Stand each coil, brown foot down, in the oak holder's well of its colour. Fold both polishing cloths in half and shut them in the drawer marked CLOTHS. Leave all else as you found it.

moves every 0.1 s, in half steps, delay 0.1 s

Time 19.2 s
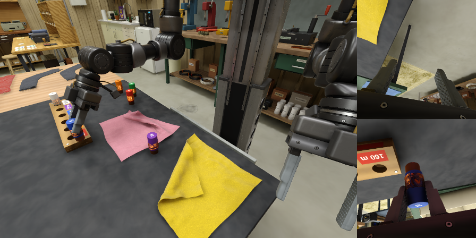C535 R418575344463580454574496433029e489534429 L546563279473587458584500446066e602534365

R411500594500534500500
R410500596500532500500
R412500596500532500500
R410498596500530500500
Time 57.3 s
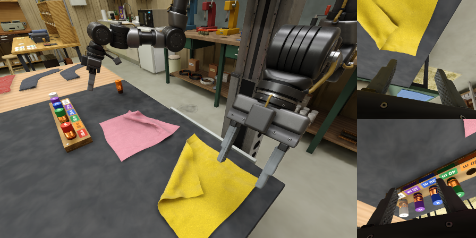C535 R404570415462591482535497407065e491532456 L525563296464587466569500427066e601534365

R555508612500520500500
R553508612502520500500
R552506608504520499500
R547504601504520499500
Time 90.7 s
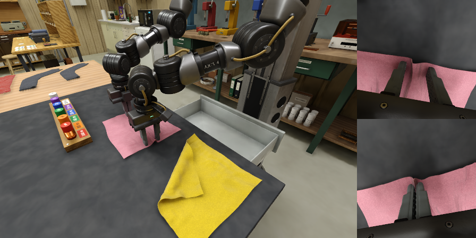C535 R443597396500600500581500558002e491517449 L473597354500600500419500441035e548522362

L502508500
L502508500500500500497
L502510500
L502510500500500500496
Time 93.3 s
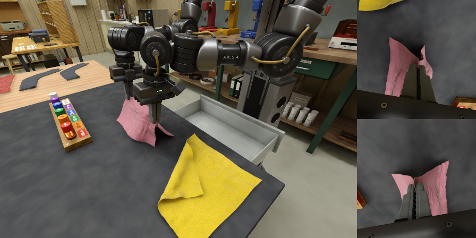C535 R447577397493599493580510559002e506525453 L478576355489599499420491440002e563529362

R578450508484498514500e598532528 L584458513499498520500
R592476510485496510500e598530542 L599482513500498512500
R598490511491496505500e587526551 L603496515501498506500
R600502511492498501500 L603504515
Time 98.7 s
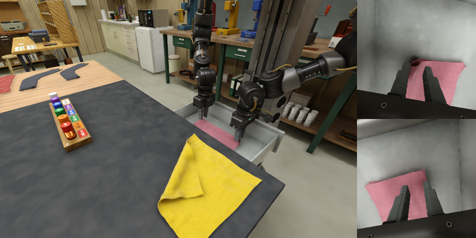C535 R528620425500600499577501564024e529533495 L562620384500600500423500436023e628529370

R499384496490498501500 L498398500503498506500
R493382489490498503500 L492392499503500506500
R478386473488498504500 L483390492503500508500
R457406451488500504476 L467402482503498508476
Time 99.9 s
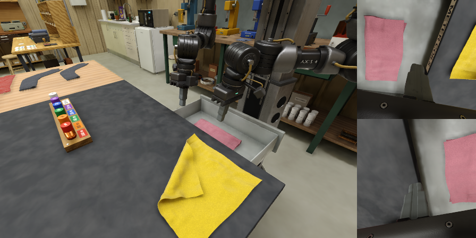C535 R499585393489597477574523563000e531535479 L531585367485599501425489434000e617532360

R411492407487500510500e431484432 L400492440495498511500
R413492406487500510500 L400492442495498511500
R416490408489500509500 L402492444495498509500
R418490412489500509500 L408492445495498509500
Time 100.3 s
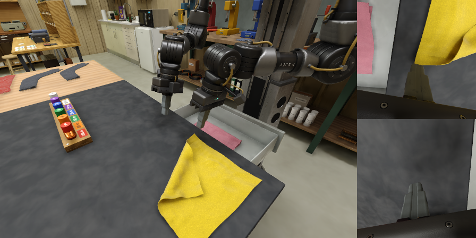C535 R482584375484594470572532561000e518532466 L512584356478598498427482434000e602535365

R425492419489500507500 L417492450495498507500
R436494430489498507500 L430494457497498506500e432496507
R448494444491498507500 L443494467497500508500e447494509
R465496464493500507500 L461496479497500506500e465496513
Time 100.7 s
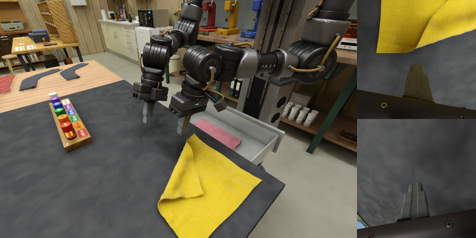C535 R468583361479591464570540559000e506526454 L497583347474596496429478434000e587534366

R484498484
hold
L502500500
hold
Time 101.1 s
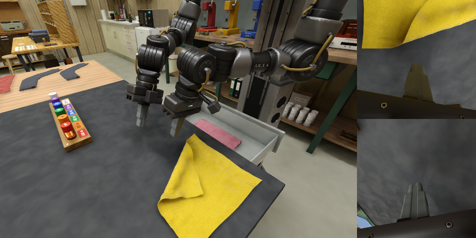C535 R465582357477589461569543558000e503523451 L493582345472596494429475434000e583534367

R500500500
B501500507
B501500520
R502498498 B502500537
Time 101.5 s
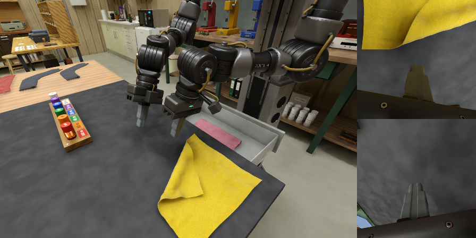C535 R465582356477589461569543558000e503523450 L494582344472596494430475433000e583534367

B503500551
R503500496 L503500496 B505500563
R502500498500498500500 B505500572
R500500498 B505500575
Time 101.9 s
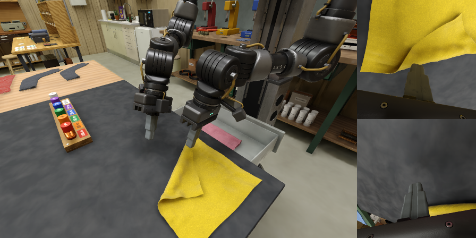C535 R477582338483589458559543568000e500523439 L507582331473596490441475423000e590534367

R500500500 B505500576
B506500573
B505500568
B504500559
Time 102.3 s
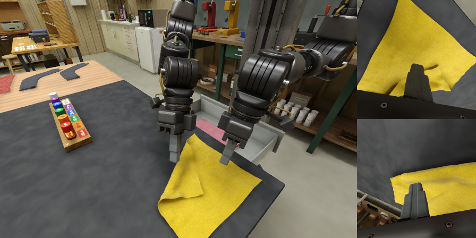C535 R494582319492589456545543578000e498523420 L525582318476596485456475414000e602534369

B503500546
R498498502 B503500530
L498498502 B501500513
R494500503500502500500 L494500503
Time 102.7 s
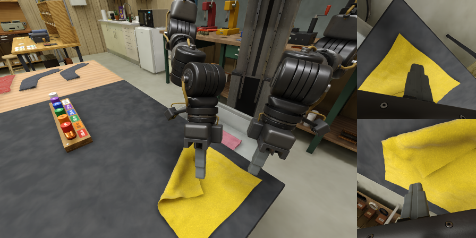C535 R510582307498589455533543584000e499523408 L541582310478596482469475408000e609534372

L496500502
hold
hold
hold
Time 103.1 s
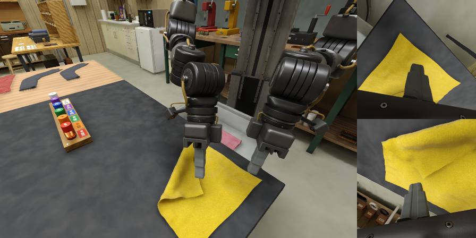C535 R509582307498589455534543584000e499523408 L540582310478596482469475408000e609534372

R503518490498500500500 L494520497
R506538481496500499500 L487542496500502500500
R505554479494500499500 L483558496
R504556481492500499500 L487562496
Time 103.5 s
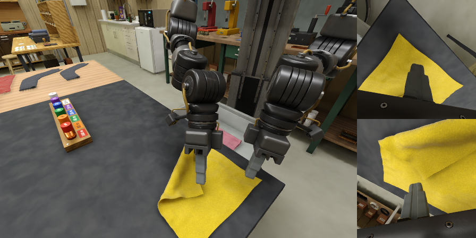C535 R510587305498589454534544583000e500522406 L539587310478596482468475408000e607534373

R502550488 L494554497
R503538494 L498542500
R502522500 L500522500498500502500
R498508502
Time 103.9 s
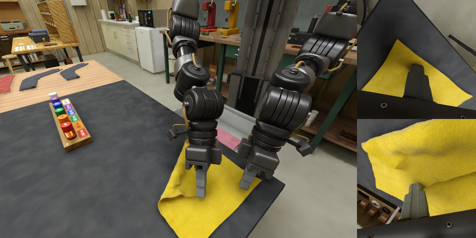C535 R510595303498587451534547582000e502520402 L538596309478596482468475409000e602533375

R485506506 L500510500
R469506510
R452504516
R442506520
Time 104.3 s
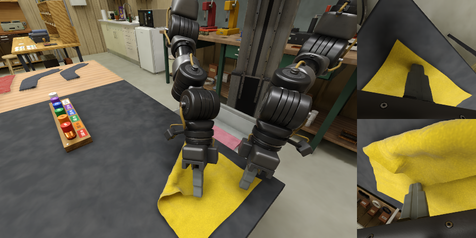C535 R508596304498587450534547581000e500520403 L538596309477595481468474409000e602533375

R436506520
R436506520
R436504522
R436504522
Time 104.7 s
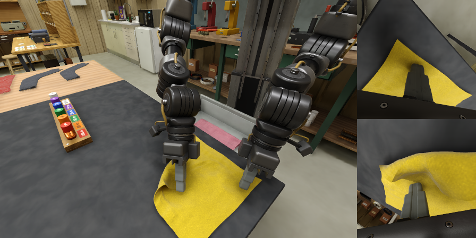C535 R497596308498587450534547581000e494521407 L538596309477595481468474409000e602533375

R436506520
R436506520
R436504520
R436504522
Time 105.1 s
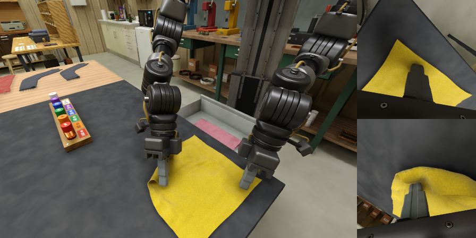C535 R486596312498587450534547581000e488521410 L538596309477595481468474409000e602533375

R436506520
R438506520
R440506520502502500500
R442502520 L500508500
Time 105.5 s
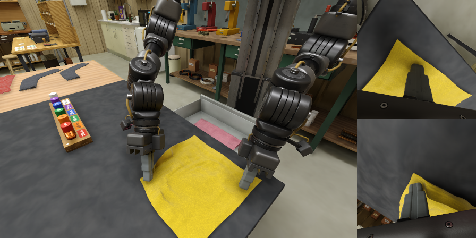C535 R475595315499587450534547581000e482521413 L538596309477595481468474409000e602533375

R456488516 L500500500502502498500
R475468511502502500540 L500488500502504498540
R503452520508510497540 L500474498501512496540
R523450537515520494540e520520528 L499462494499520494540
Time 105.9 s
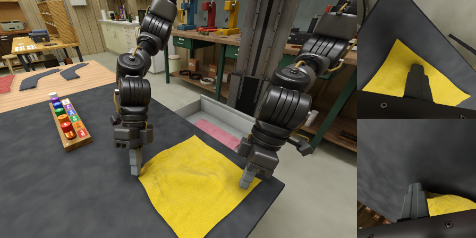C535 R468592318498587451536546581000e478520416 L537595309478596482466475409000e603533375

R546460557521526491540e542528531 L494456487501526490540
R561474569523530491537 L487456479500530488529
R570484574523532491500 L482464470500532488500
R570488574525532491500 L478474467500532488500
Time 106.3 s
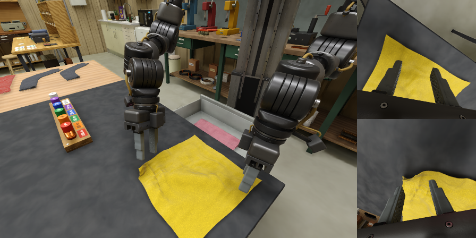C535 R477585329496593463552533579049e484525422 L536587307481597486449478417049e603533368

R563490566525532491500 L480480466502532488500
R558492559525532491500 L482484470502530488500
R549494548523530491500 L487488475500528488500
R537494538519526491500 L488490481501526490500
